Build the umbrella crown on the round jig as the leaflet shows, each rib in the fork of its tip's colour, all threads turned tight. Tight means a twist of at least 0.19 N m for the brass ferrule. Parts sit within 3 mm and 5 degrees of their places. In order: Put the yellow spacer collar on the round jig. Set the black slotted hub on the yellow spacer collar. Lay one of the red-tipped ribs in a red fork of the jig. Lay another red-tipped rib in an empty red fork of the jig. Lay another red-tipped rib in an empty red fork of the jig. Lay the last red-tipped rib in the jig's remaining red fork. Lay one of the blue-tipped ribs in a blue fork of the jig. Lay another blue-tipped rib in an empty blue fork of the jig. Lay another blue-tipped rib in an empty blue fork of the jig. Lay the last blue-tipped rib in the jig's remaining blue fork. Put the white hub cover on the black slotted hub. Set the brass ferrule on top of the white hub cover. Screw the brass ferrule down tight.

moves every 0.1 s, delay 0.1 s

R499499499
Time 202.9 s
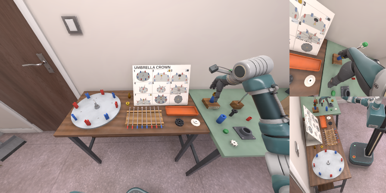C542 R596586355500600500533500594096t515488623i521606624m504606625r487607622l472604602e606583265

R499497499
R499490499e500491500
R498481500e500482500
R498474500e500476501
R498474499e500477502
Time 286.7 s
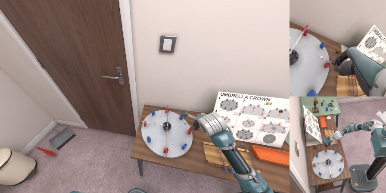C542 R572629328500600500546500589000t515541624i524555625m507556625r490542556l478542551e597615240

R466518515501480500500
R481522508500488501500e497503499
R492519502
R499511499
hold
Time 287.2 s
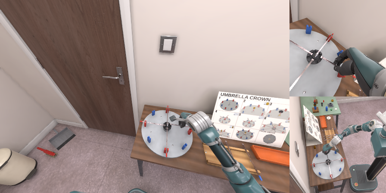C542 R558637334500600499518501598000t515541624i524555625m507556625r490542556l478542551e594617244

hold
hold
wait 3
R498503499501502499500
R496505498501504499500
R496506499
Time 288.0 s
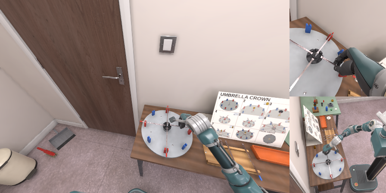C542 R558639334500600500520500598000t515541624i524555625m507556625r490542556l478542551e594617243

R498506500
R500506502
R499505502
R499503502
R499503501
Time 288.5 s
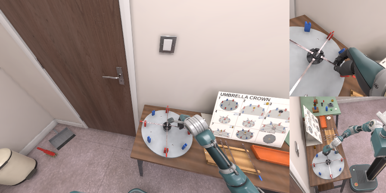C542 R558642335500600500522499598000t515541624i524555625m507556625r490542556l478542551e593619243

R499504500
R499504499
hold
R499503499
R499503499499500500500
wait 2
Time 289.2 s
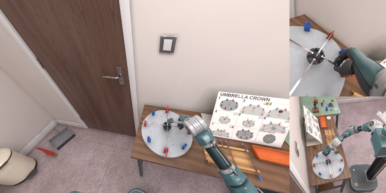C542 R558643335500600501522499598000t515540624i524555625m507555625r490542556l478542551e592619243

R499499499
R499495499
R498492499
R498489499
R499490498500498500500
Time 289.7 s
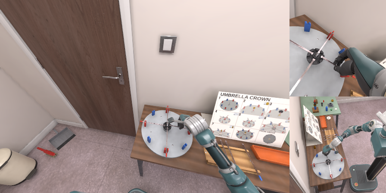C542 R558641335500600500522500598000t515540624i524555625m507555625r490542556l478542551e592618243

R501492498500497500500
R501495498500497500500
hold
hold
hold
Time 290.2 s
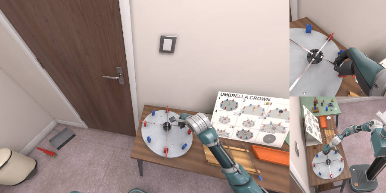C542 R558638335500600500518500598000t515540624i524555625m507555625r490542556l478542551e594617243

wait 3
R498503498500502499500
R496505497500504498500t503517494i498492497
R496507498500504498500
R498506501
R499506502
R499504502
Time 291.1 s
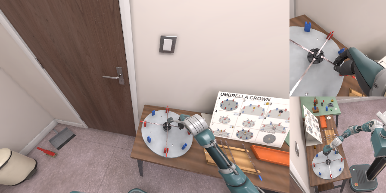C542 R558640334502600500522500597000t515540625i523555625m507555625r490542556l478542551e592619243

R499504501
R499504501
R499505500
R499504499
hold
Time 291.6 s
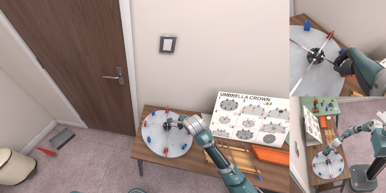C542 R558642335502600500522500597000t515540625i523555625m507555625r490542556l478542551e592619243

hold
hold
R499499499
R499495499
R499492499
R499489499500499500500
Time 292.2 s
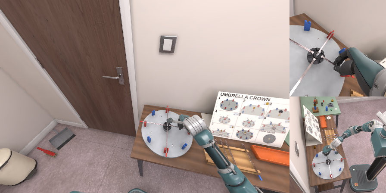C542 R558642335502600500522500597000t515540625i523555625m507555625r490542556l478542551e592619243

R500490499500498501500
R501492498500496502500
R500495499
hold
hold
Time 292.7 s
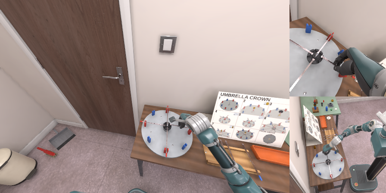C542 R558638335500600500518500598000t515540625i523555625m507555625r490542556l478542551e594618244

hold
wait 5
R500500499
R500501499
hold
hold
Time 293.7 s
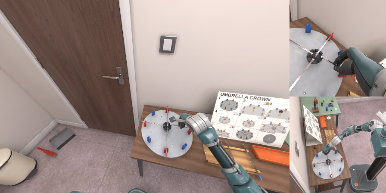C542 R558638335500600500519500598000t515540625i523555625m507555625r490542556l478542551e594617243

hold
R497502498500500498500
R495505497500501497500
R495506498t501517493i499493497m498490495
R498506500
R499505501
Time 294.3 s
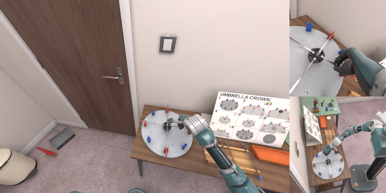C542 R557640334502600500519500598000t515540625i524556625m506555625r490542556l478542551e593618243

R499504501m500491496
R499503502
R500504502
R499504501
R499504499
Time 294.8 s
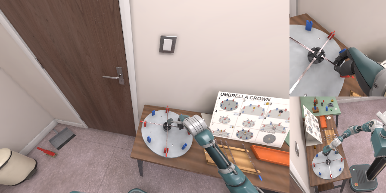C542 R558643335502600500519500598000t514540624i524555625m506555625r490542556l478542551e592619243

hold
hold
hold
R499499499
R499497499
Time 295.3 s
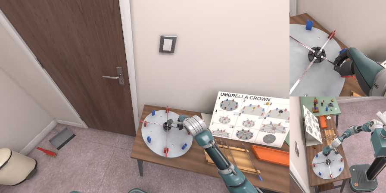C542 R558643335502600500519500598000t514540624i524555625m506555625r490542556l478542551e592619243

R499497500500501500500
R499498501500502500500
hold
hold
R500500499500499499500
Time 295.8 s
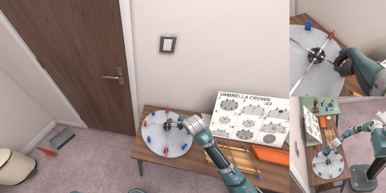C542 R557643335502600500521500598000t514540624i524555625m507555626r490542556l478542551e592619243

R499500499500498499500
R499500498500497500500
R499500498500497500500
hold
hold
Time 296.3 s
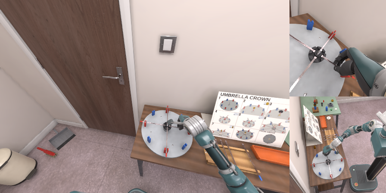C542 R558643335503600500517500599000t514540624i524555625m507555626r490542556l478542551e593619243

R499501500500501500500t502516494m499490495
R499502500500502500500
hold
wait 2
Rt501508497i499497499m499495497
Rt499500500i500500501m500499500
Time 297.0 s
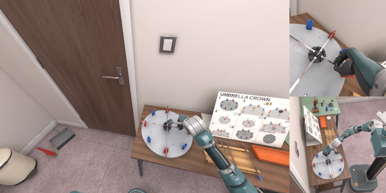C542 R558643335503600500519500598000t515540624i524555625m506555625r490542556l478542551e592619243

Rt500499500i500501500m500501500
Rt500499500i500502500m500502500
Rt500498500i500502499m500502500
Rt500498500i500503500m500503500
Rt500494500i500505500m500505500r500500503l500499503
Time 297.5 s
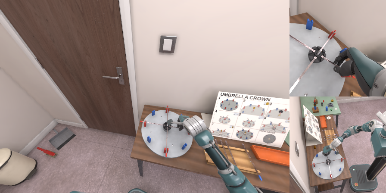C542 R558644335503600499519500598005t514538625i524557625m506557625r490542556l478542551e592619243

R499499500t501495500i500503500r500499504
Ri500502500r500498507l501498506
Rl500499503
Rr500500504
Rr500500502l500500502
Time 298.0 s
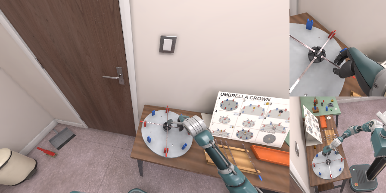C542 R558644335503600499519500598014t515532625i524561625m506562626r490541562l478540556e592619243

R499496500r500500502
R499491499
R500482499500501500500r500500502l500500502
R502472497500502500500e507491508
R514469493500507500500l501500501e511489504
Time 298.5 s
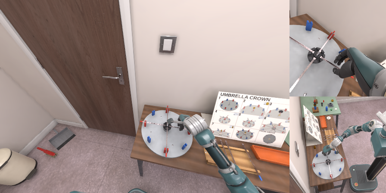C542 R558640335503600500519500598015t515532625i524561625m506562626r490541565l478540558e592618244

R532473486500515500500e515490494
R547483480500522501500e516493482
R554492477500526501500e515494476
R556498476500527500500
R556500476500527500500
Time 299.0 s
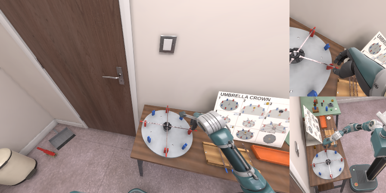C542 R575629328501600499545500589015t515532625i524561625m506562626r490541566l479540559e599614239

R556500476500527500500
R557500476500527500500
R557500475500527499500
R557500475500527499500e510491482
R556499476500527500500e509491485
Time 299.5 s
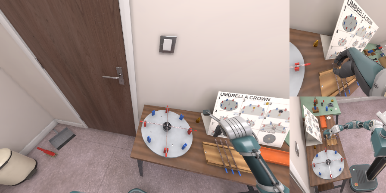C542 R604630316500600499581500559015t515532625i524561625m506562626r490541566l479540559e604611227

R556499476500527500500e508492489
R556499476500527500500e506493492
R556500476500527499500e506493495
R556501476500527499500e505493497
R555504476500527499500e504494501
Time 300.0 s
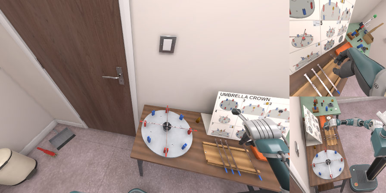C542 R633630305500600499599501515015t515532625i524561625m506562626r490541566l479540559e608607222

R545513480500522500500
R530526486500515499500
R515532493500508499500
R505527497
R500516499
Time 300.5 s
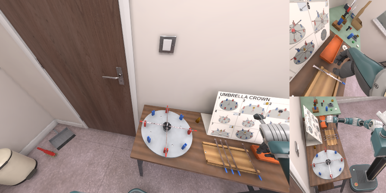C542 R653639296500600500598500482015t515532625i524561625m506562626r490541566l479540559e607608222

hold
hold
R498499500
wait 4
R498498500
hold
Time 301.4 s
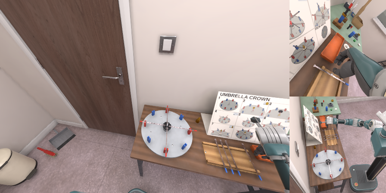C542 R654643296500600500598500482015t515532625i524561625m506562626r490541566l479540559e606609222

hold
hold
R492504501
R485510503500501500500
R482516504
R486517502
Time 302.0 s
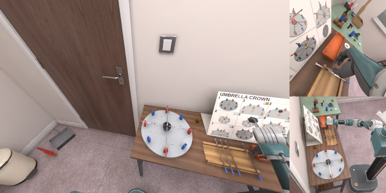C542 R651645297500600500598500481015t515532625i524561625m506562626r490541566l479540559e605610222

R492516501
R497512500
R499506499
hold
hold
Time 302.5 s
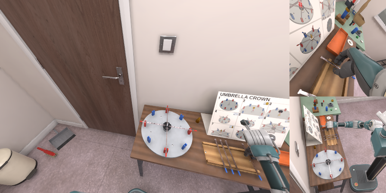C542 R648652298500600500598500481015t515532625i524561625m506562626r490541566l479540559e603613222

hold
Rt500506500i500495500m500495500
hold
Rt500506500i500495500m500494500
R499499500t500506500i500495500m500494500
Rt500506500i500495500m500494500
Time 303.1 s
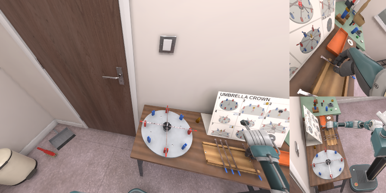C542 R648652298500600500598500481005t515538625i524557625m506557626r490541566l479540559e603614222

Rt500503499i500499500m500499499
Rt501510496i499497498m500497497r500500499
Rt502516494i498494497m499494496r500500497l500500497
Rt502519492i498491496m499491495
Rm499491496r500500497
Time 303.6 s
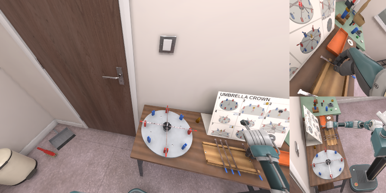C542 R648652298500600500598500481001t515540625i524556625m506556625r490541565l479540558e603614222

R499495499t502517493r500500497l501500498
R499489499l501501498
R499478500r500500497l500501498
R499466500e510489503
R493456503500496500500r500500497l500500498e512486503
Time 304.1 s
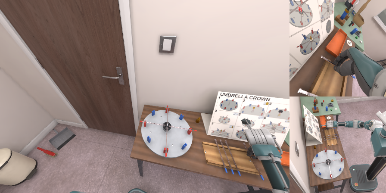C542 R647648298500600500598500481000t515540624i524555625m506555625r490541561l479540555e603613222

R482452509500487500500e512486502
R468460517500478500500r500501497l500501498e508490501
R457478524500470500500
R452493527500465500500
R450500528500463500500r499501499l500500499
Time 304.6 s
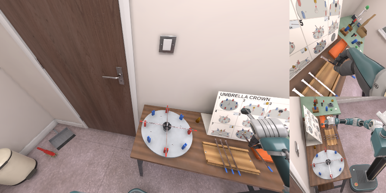C542 R637629304501600500600500508000t515540624i524555625m506555625r491541557l478541552e608607223

R450500528500463500500
R449500529501463501500
R449499529501463501500
R449499529501463500500
R449499529500463500500e499499514
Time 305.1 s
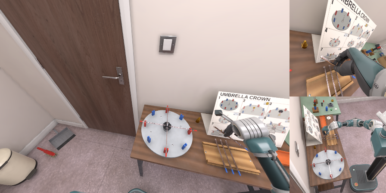C542 R612629318500600500575500566000t515540624i524555625m506555625r490542556l478541551e607608225

R449499529500463500500e499498517
R449500529500463501500
R448500529501463501500
R449500529501463501500
R449499529501463501500
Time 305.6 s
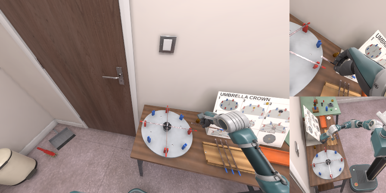C542 R586629332501600499520500598000t515540624i524555625m506555625r490542556l478541551e605608235

R449499529500463501500
R448500529500464500500
R452505526500467500500
R460514522501472501500
R473520514501480501500
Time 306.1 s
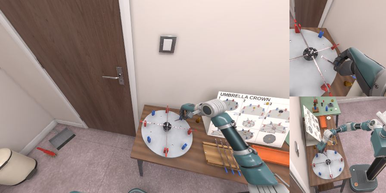C542 R561630346501600500459501591000t515540624i524555625m506555625r490542556l478541551e599607253

R487522506500490500500
R496516501
hold
hold
hold
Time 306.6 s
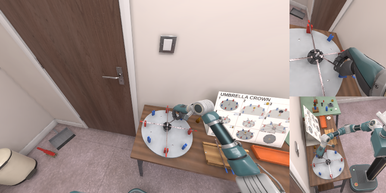C542 R555638350500600500443500582000t515540624i524555625m506555625r490542556l478541551e594609257

hold
hold
hold
R499500499
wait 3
R499502497501501499500
R499504495502502498500
R499506496
R499505500
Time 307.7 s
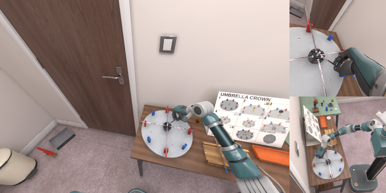C542 R555639349501600501445500583000t515540624i524555625m506555625r490542556l478541551e595610255

R498505502
R497504502t501517494i497490496r500501499
R497504501
R498504501
R499504500
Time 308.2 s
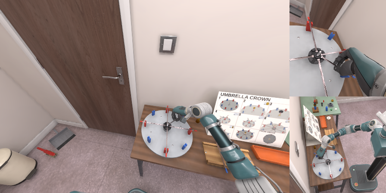C542 R554642350502600501445500583000t514540625i523555625m506555625r490543556l478541551e594611255

R500504499
hold
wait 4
Rt501509497i499496498m500496498
Rt500499500i500499500m500499500
Ri500501500m500501500
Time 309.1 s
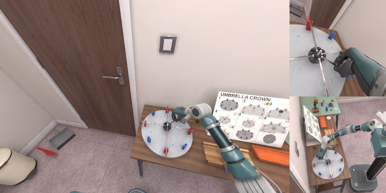C542 R554643350501600502445499583000t514540625i523555625m506555625r490543556l478541551e594611255

Rt500499500i500502500m500502500
Rt500499500i500502500m500503500
Rt500498500i500503500m500503500
Rt500493500i500506500m500505500r500499504l500500502
Rt501494500i500505500m500503500r500499503l500499503
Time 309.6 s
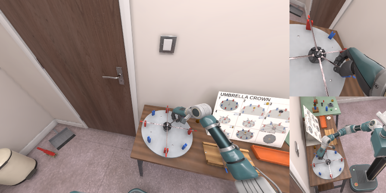C542 R555644350502600501445500583006t514537625i523558625m506558626r490543556l478541551e594611255

Ri500502501m500502500r500498507l501498506
Ri500500501r500499504
Ri500499500l500500503
Rr500500502l500500502
R498496500r500500502
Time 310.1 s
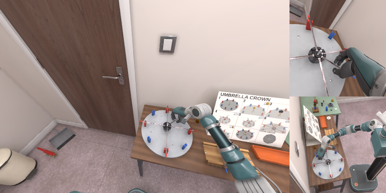C542 R554643350502600502445500583015t515531625i523561626m506562626r490541562l478540557e594611255

R498491500r500500502
R500482499r500500502l501500501
R502473497500499500500
R510470489500494500500
R523473476499488500500l500500501
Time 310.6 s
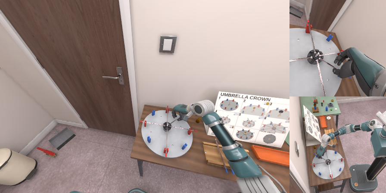C542 R555635349501600502444499583015t515531625i523561625m506562626r490541565l479539559e595609256

R536481465499483500500
R543491460499480501500
R545498457499478501500
R546500457499477500500
R545500457499477500500
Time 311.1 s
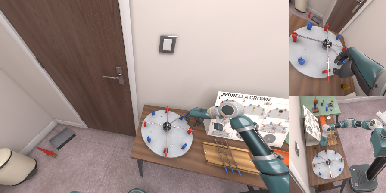C542 R574629332501600501421500561015t515531625i523561625m506562626r490541566l479539560e607602244

R545500457499477501500
R545503457499477501500
R545506457499478500500
R537515464499482500500
R524527476499488500500
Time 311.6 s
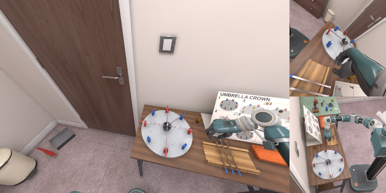C542 R597631311500600501404500527015t515531625i523561625m506562626r490541566l479539560e614596230

R511533488499493500500
R503527495
R500516499
hold
hold
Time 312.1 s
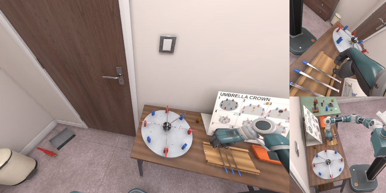C542 R602643306499600500402499518015t515531625i523561625m506562626r490541566l479539560e614597227

hold
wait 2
R507505497
R515511494500501500500
R518517492
R514518494
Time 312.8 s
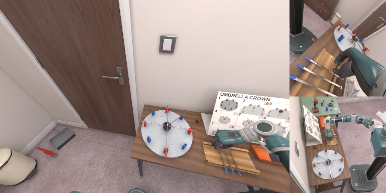C542 R606646305499600500402499519015t515531625i523561625m506562626r490541566l479539560e614597226

R507516497
R502512499
R499507499
hold
hold
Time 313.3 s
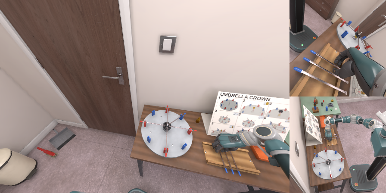C542 R609652304499600500402499519015t515531625i523561625m506562626r490541566l479539560e613599226

hold
Rt500507500i500495500m500495500
hold
Rt500507500i500494500m500494500
Rt500507500i500494500m500494500
Ri500494500m500494500
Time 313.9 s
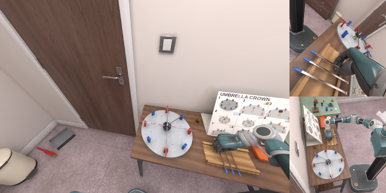C542 R609652304500600500402500519003t515538625i524556626m506556626r490541566l479539560e613599226

Rt500506498i500498499m500498499
Rt501513495i499496498m500496497r500500498l500500498
Rt502520492i498493496m500493495r500500497
R499496499t502519492i498491496l501500497
R499490499m499491495r500500497
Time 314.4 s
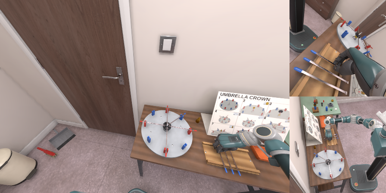C542 R609652304500600500402500519000t515540625i524555626m507555626r490541563l478539558e613599226

R499479500r500500497l501501498
R499468500l501501498
R493458501500502500500r500500497l500500498
R482452504500505500500l500500498
R465458509500508500500
